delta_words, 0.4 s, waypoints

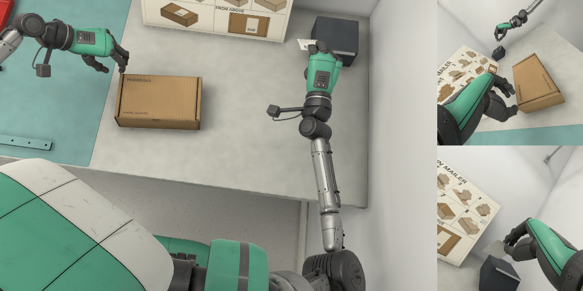R 262 873 577, 12 50 86, 7 -86 50, 0, tips 15 41 124, 24 51 125, 7 52 125, -10 42 56, -22 42 51. L -242 900 534, 18 98 2, -97 18 -14, 24, tips 15 -27 124, 24 -66 125, 6 -66 125, -10 -40 66, -21 -39 59. Base. Camera 1829, 2 94 34, 100 -3 0

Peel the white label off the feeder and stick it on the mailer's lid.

R left 103 up 7 near 24 tipaway 1t502515494i497491496m499493497r500500500l501499501 L right 0t500500500i500501500m500500500r500500501l500500500 B500500499
